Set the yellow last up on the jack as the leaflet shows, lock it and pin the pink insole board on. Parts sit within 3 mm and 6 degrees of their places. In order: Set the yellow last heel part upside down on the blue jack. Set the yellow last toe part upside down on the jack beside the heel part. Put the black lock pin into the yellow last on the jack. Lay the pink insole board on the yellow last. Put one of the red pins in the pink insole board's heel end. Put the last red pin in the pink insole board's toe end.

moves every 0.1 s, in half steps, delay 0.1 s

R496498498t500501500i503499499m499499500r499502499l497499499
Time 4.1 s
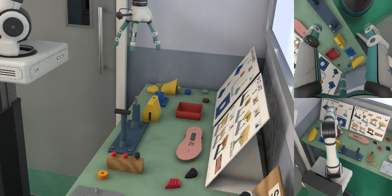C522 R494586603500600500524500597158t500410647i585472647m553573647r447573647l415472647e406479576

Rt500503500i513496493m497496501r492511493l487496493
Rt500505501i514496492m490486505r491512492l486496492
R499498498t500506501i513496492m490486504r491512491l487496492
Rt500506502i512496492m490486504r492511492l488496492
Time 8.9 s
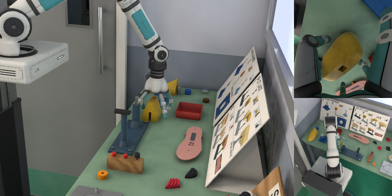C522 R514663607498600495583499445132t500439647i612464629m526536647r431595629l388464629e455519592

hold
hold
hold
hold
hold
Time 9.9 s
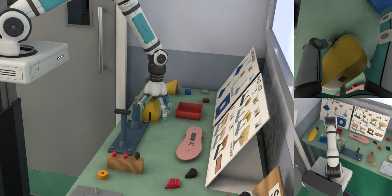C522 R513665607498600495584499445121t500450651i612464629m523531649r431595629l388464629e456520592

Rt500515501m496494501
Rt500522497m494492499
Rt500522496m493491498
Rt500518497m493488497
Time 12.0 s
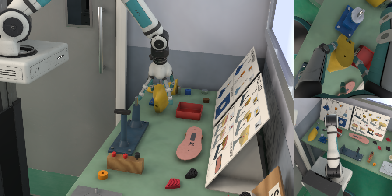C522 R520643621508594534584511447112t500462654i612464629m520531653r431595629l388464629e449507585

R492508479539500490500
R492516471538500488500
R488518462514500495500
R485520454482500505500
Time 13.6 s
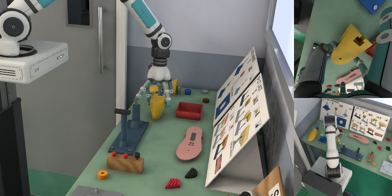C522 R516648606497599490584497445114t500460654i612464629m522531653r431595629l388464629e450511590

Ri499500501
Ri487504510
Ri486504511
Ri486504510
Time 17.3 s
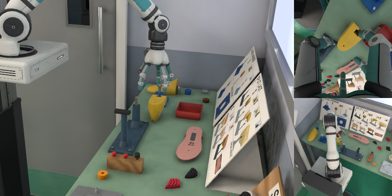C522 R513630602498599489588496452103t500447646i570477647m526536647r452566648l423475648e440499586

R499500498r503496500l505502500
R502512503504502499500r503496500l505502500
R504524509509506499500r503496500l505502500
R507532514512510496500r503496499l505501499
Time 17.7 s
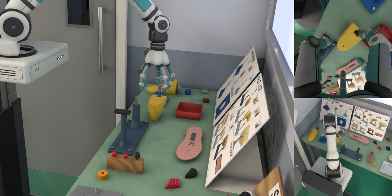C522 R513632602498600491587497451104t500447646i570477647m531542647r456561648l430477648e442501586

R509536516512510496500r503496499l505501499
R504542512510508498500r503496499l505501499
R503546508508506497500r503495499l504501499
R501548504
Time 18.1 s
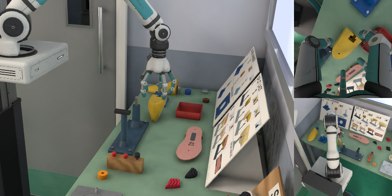C522 R515639606500600498584499445100t500447646i570477647m531542647r459556647l435479647e445504587

R498548501
R497546499502500499500
R499538498
R498522497
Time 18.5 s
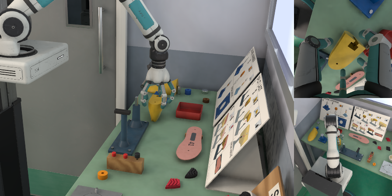C522 R515650606500600500583500444098t500447646i570477647m531542647r461553647l438479647e450510588

hold
hold
hold
Rt500511500i491503500m493491500r506492500l512504500
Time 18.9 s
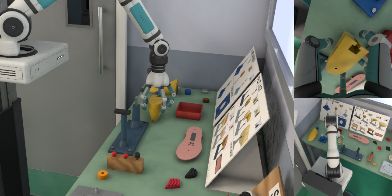C522 R515653606501600500583500444098t500447646i570477647m531542647r461553647l438479647e452512588

Rt500509504i484505501m496495502r508490501l512504501
Rt500508505i484505501m496495503
Rt500510503i485505500m496494502r506492501l509503501
Rt500516500i485505499m496494502r506492501l510504501
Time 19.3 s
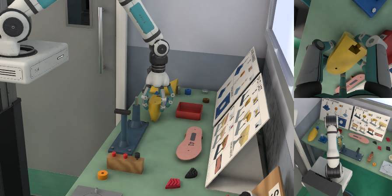C522 R515653606501600500583500444080t500456651i557481647m527537649r468544647l449483647e452512588

Rt500519498i485506499m496494502r506491501
Rt500519497i484505498m495493501l510504501
Rt500521495m495492500r506488500l511505500
Ri485500498m494490499r506486499
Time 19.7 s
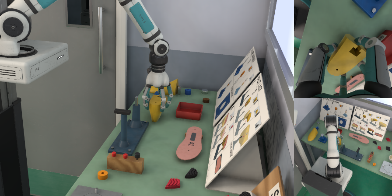C522 R515653606500600500583500444071t500466652i553487647m523534652r470546649l455485649e452512588

Ri486498498m494488498l508505499
Rt500517495l506504499
hold
R499496498
R498480497500494500500
R495458493502486499500
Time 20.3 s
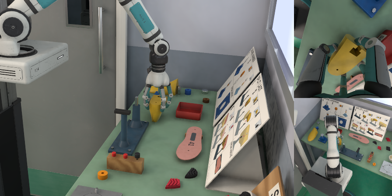C522 R515652606500600500584500445071t500466652i553487647m523534653r470546650l455485650e451511588

R488440486502464499500
R481432477500442500500
R479436473500430500500
R483444475500428500500
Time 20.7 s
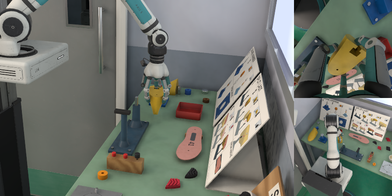C522 R512639602501600501598499480070t500466652i553487647m523534653r470546650l455485650e444502584

R484452477500428500500
R484456477499428498500
R482458478499428498500
R482458478500426500500
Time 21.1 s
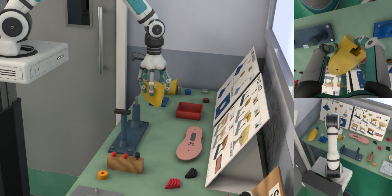C522 R510631598501600501596499527070t500466652i553487647m523534653r470546650l455485650e439497582

R484460477500428500500
R484460477500428500500
R485462479500428500500
R484462480500428500500
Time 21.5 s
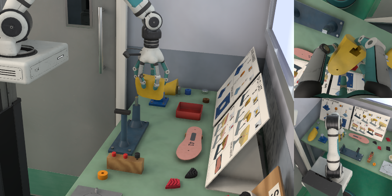C522 R507623594501600501568498573070t500466652i553487647m523534653r470546650l455485650e433492579

R482464478500428500500
R483464475500428500500
R483464475500428500500
R481464477500428500500
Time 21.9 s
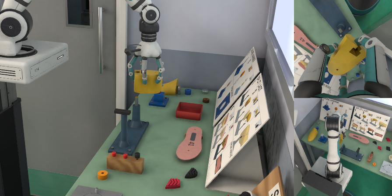C522 R503615588500600502514498599070t500466652i553487647m523534653r470546650l455485650e426487575

R479464473501426502500
R478464469501426502500
R476468466500428500500
R473476465500428500500
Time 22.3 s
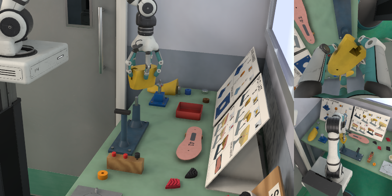C522 R499609582498600502460498592070t500466652i553487647m523534653r470546650l455485650e419484573

R473500465500428500500
R477524467500430500500
R485538479500442500500
R492540491500458500500
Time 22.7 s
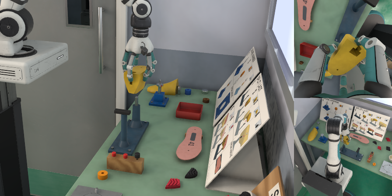C522 R494613576498600501421497562070t500466652i553487647m523534653r470546650l455485650e419484571

R495524496500476500500
hold
hold
hold
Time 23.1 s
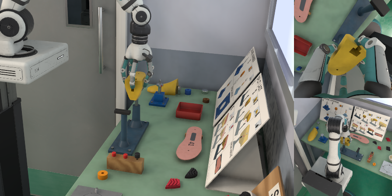C522 R494616576497600501415497553070t500466652i553487647m523534653r470546650l455485650e421484571

hold
R499502498
R499506498501500497500
R497506499
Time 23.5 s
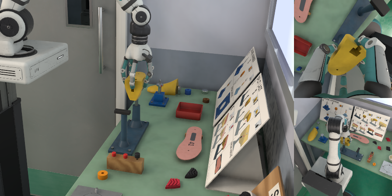C522 R494618576498600501415498553070t500466652i553487647m523534653r470546650l455485650e421485571

R496506498
R496506498
R498506497
R499506498
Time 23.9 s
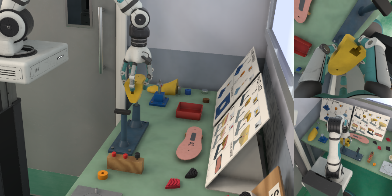C522 R494620576498600501415498553070t500466652i553487647m523534653r470546650l455485650e422485571

R497508499
R497508499
R497506499
R499506498
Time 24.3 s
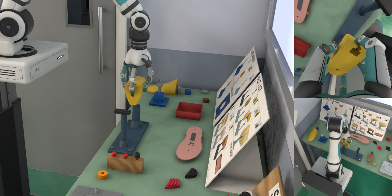C522 R494622576498600501415498553070t500466652i553487647m523534653r470546650l455485650e424486571

R498506497
R498506497
R497506499
R497506499
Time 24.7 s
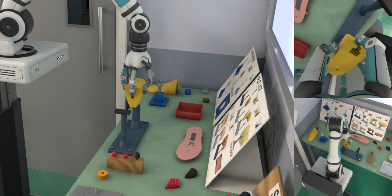C522 R494624576498600501415498553070t500466652i553487647m523534653r470546650l455485650e426487571

R497506499
R498506497
R498506497
hold
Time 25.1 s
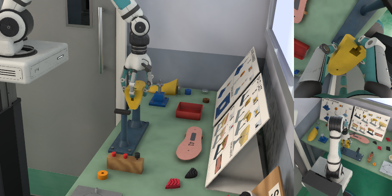C522 R494626576498600501415498553070t500466652i553487647m523534653r470546650l455485650e427488571

R497498499
hold
hold
Rt500500498i512496500m507510500r493510500l488496500
Rt500484499m508511500l484495500
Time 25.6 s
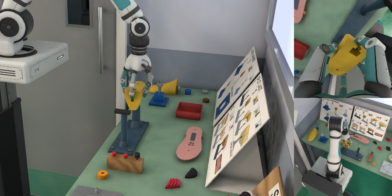C522 R494627576498600501415498553072t500466652i553487647m524535653r470547650l454485650e427488571

Rt500480501i516495499m509512500r490514499l484495500
Rt500476501i516494498m507509500r490514498l484495499
R499500498t500482498i515493497m504504498r489513497l484495498
Rt500488496i515492496m504504497r488512496l484495497
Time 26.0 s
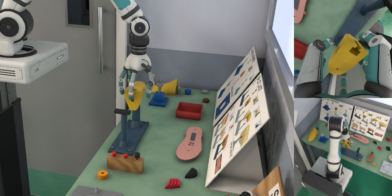C522 R494626576499600501415498553108t500444653i570481646m533547653r459561649l437479650e427488571

R496500498t500489495i515492495m504504497r488512495l484495496
Rt500491496i515493495m502502498r489512494l484495495
Ri515494493m500499498r490513493l484495494
Rt500498499i512495494r490512492l484495493
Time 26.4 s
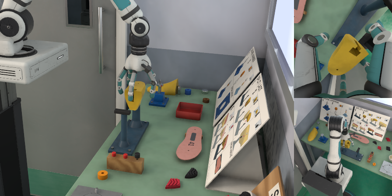C522 R494627576498600501415498553134t500430647i590471640m535549649r444577642l415472645e427488571

Ri510496495m498497498r490512491l485495492
Rm498497498r491511491l485495491
R499496498i505498498r494509493l487496492
R499482498t500502500i505499498r496506495l491497494
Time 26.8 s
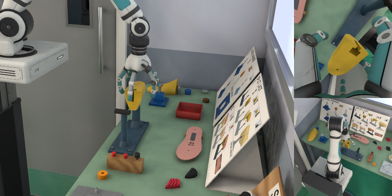C522 R494627576498600501415498553142t500430647i599468636m533545647r435590634l400467636e427488571

R497464499t500503500i505499498r497504497l493498496
R496444498i505499498l495498497
R496434498t500501500i505498498r499501499l495499497
R499440498t500499500i505498497
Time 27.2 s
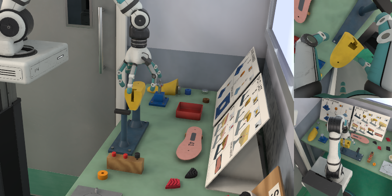C522 R494618576499600501415498553144t500433647i605466633m533545647r431595629l390464631e423485571

R499456498i505498497
R499476498i504499497
hold
hold
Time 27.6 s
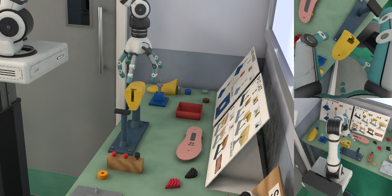C522 R494610576499600501415498553144t500432647i611464630m533545647r431595629l388464629e417483571

hold
R496498498 B500503500
B500512500
B500525500
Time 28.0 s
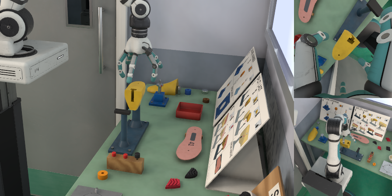C522 R494610576498600501415498553144t500432647i612464629m533545647r431595629l388464629e417483571

B499538499
B499546499
B499551500
B499551500
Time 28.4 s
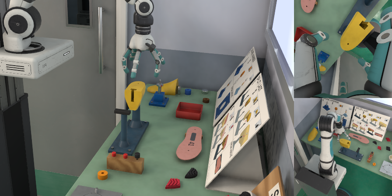C522 R498610593498600501415498553144t500432647i612464629m533545647r431595629l388464629e420483585

B499548500
B500540500
B500530500
B500517499
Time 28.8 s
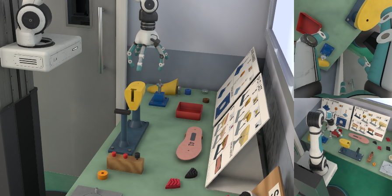C522 R503611613498600501415498553144t500432647i612464629m533545647r431595629l388464629e425483608

hold
hold
hold
hold
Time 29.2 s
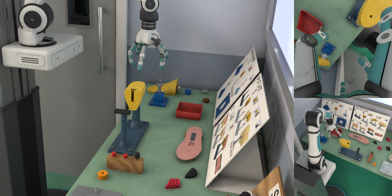C522 R503610613499600501415498553145t500432647i612464629m533545647r431595629l388464629e426483609

hold
hold
hold
hold
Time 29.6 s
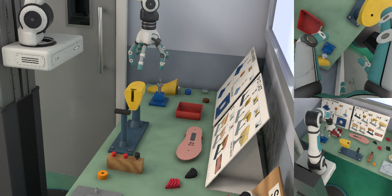C522 R503611614498600501415498553145t500432647i612464629m533545647r431595629l388464629e426483609

R508504519500508500500
R522512546500518500500
R534522574500534500500
R544528591500550500500
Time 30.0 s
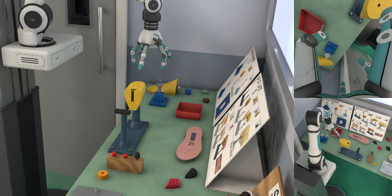C522 R507612620498600501421498561145t500432647i612464629m533545647r431595629l388464629e429484611

R547532599501562497500
R547532599501568497500
R543530594501572497500
R544530591502572499500
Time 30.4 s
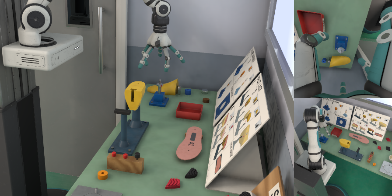C522 R518620642499600501457499590145t500432647i612464629m533545647r431595629l388464629e440491619

R543532590502572499500
R543534590502572499500
R544536591499572498500
R546540595499570498500
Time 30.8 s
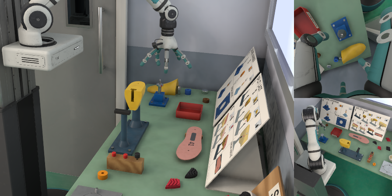C522 R529628664500600500517500599145t500432647i612464629m533545647r431595629l388464629e453505633

R545544596502566499500
R543548590502558499500
R532546568502542499500
R519540541502526499500
